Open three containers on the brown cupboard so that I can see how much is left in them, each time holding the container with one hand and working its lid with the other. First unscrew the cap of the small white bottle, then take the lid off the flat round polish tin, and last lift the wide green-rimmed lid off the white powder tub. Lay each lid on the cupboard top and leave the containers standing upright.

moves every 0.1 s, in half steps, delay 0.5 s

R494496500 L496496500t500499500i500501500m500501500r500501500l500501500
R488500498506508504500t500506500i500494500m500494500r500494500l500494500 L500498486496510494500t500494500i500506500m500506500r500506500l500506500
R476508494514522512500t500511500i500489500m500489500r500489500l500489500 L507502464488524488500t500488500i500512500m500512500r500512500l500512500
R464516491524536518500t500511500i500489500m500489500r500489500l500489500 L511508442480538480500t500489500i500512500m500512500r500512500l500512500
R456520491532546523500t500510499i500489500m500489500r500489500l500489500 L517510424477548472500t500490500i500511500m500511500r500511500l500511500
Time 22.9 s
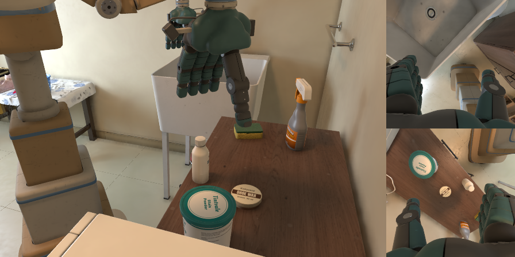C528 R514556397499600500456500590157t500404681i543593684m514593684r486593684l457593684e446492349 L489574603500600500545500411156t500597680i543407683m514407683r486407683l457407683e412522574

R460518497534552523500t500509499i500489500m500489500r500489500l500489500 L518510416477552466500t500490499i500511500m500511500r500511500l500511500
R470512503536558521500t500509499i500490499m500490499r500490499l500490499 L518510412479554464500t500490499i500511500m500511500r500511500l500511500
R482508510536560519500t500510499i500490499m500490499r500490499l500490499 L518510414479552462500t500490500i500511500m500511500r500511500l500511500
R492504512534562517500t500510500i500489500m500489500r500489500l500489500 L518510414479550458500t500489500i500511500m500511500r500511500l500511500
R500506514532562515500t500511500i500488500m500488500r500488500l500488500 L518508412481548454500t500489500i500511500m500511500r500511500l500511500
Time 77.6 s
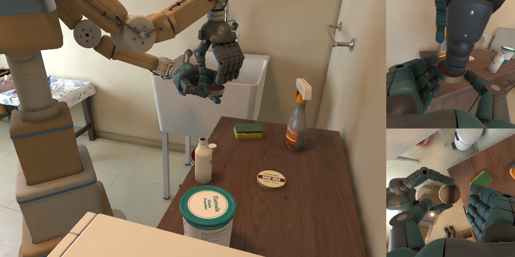C528 R521576511500600500570500429093t500439680i543558684m514558684r486558684l457558684e458533460 L516597515571517431433486427064t500547679i543457683m514457683r486457683l457457683e398547542

R496540502t500513500i500488500m500488500r500488500l500488500
R496530500t500513500i500488500m500488500r500488500l500488500
R496518500t500512500i500488500m500488500r500488500l500488500
R496508500t500512500i500489500m500489500r500489500l500489500
R496504500t500503500i500500499m500500499r500500499l500500499
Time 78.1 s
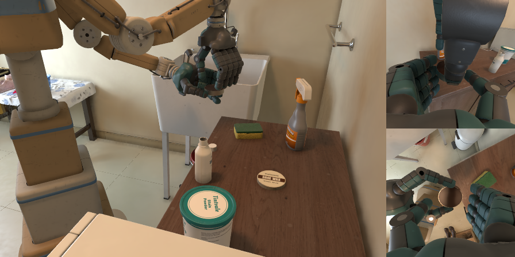C528 R520583511500600500570500428093t500439680i543558684m514558684r486558684l457558684e456534460 L516597515571517431433486427064t500547679i543457683m514457683r486457683l457457683e398547542

Rt500511498i500498499m500499499r500499499l500498499
Rt500518497i500495499m500496499r500496499l500495499
Rm500494499r500494499
Rt500518497i500491499m500491499r500491499l500491499
Rt500518497
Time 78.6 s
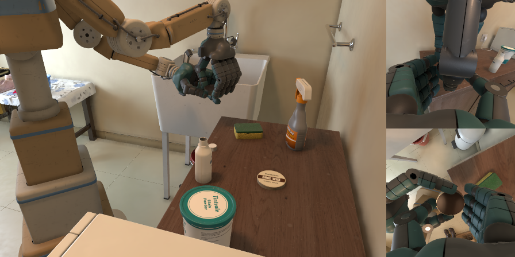C528 R520591511500600500570500429066t500451680i543543684m514543684r486543684l457543684e455536460 L516598515571517431433486427064t500547679i543457683m514457683r486457683l457457683e398547542

hold
Lt500477496i500511498m500512498r500511498l500511498
Lt500492499i500504499m500504499r500504499l500504499
L494492500t500501500i500499500m500499500r500499500l500499500
Lt500501500i500499500m500499500r500499500l500499500
Lt500502500i500498500m500498500r500499500l500499500
L494494500t500502500i500498500m500498500r500498500l500498500
L492494502t500505500i500494500m500494500r500494500l500494500
L484496510t500512500i500489500m500487500r500489500l500489500
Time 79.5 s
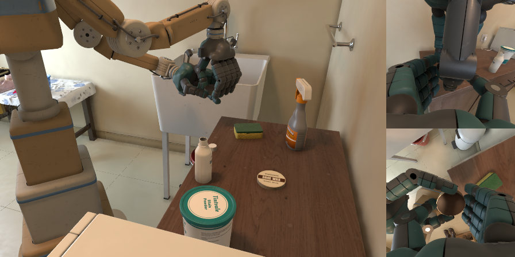C528 R520591511500600500570500429065t500453680i543544683m514544683r486544683l457544683e455536460 L516598515570517431433486427066t500548680i543456683m514456683r486456683l457456683e398546542

L474496520t500514500i500487500m500486500r500487500l500487500
L461496533t500511501m500490500
R496496496 L453496543t500506501m500495500
R500496482 L449498547
R507498464 L453496543t500501500
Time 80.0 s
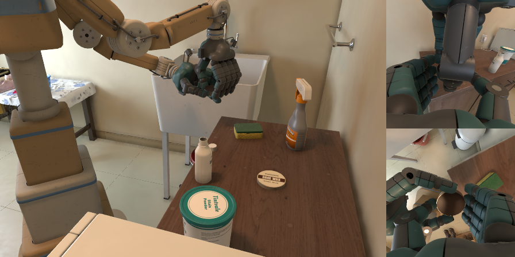C528 R520591511500600500570500429065t500453680i543544683m514544683r486544683l457544683e455536460 L515597516571517431433486427078t500553680i543449684m514449684r486449684l457449684e397547542

R517502436500496500500 L467496531
R522508410 L480496516
R526510392500496500500
R524510388500496500500
R520510388500496500500 L498496498
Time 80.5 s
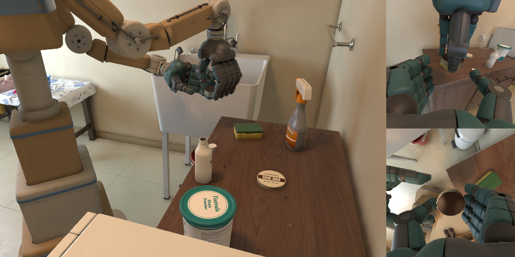C528 R521591509500600500570500428065t500453680i543544683m514544683r486544683l457544683e454536459 L505597526571518431433486427097t500563681i543440683m514440683r486440683l457440683e387552545

R518512386500496500500
R516512388500494500500
R514514390
R512514390498496500500
R510516388498496500500
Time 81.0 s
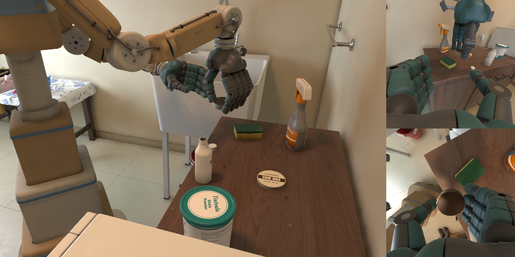C528 R527594483500600500573500431065t500453680i543544683m514544683r486544683l457544683e457541442 L502597529571517431433486427097t500563680i543440683m514440683r486440683l457440683e383553547

R510516390500496498500
R508518388500494500500
R506518390498494500500
R506520390498496500500
R502522392500494498500
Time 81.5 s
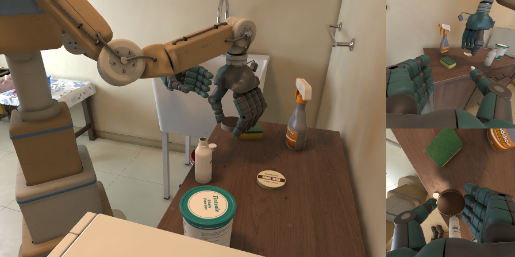C528 R532599453500600500576500435065t500453680i543544683m514544683r486544683l457544683e457543418 L502597529571517431433486427097t500563680i543440683m514440683r486440683l457440683e384553547

R502524392500494498500
R500532400498492500500
R498538412498492500500
R495542440498494498500
R495544462498494498500
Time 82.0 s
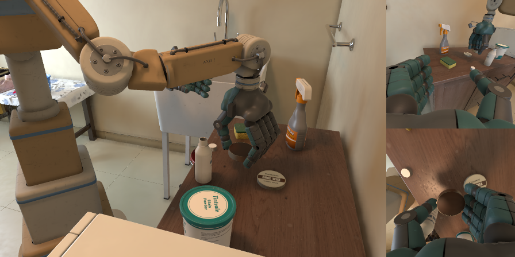C528 R535606419500600500579500439065t500453680i543544683m514544683r486544683l457544683e455538394 L502597529571517431433486427097t500563680i543440683m514440683r486440683l457440683e384553547

R494536486
R494524498
R496512502
R496504502
hold
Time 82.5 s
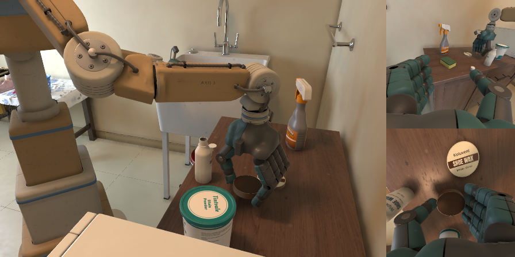C528 R535616399500600500583500444065t500453680i543544683m514544683r486544683l457544683e454535387 L502597529571517431433486427097t500563680i543440683m514440683r486440683l457440683e384553547

hold
hold
Rt500514498i500494499m500493499r500493499l500494499
Rt500505500i500498500m500498500r500498500l500498500
Rt500499500i500501500m500501500r500501500l500501500
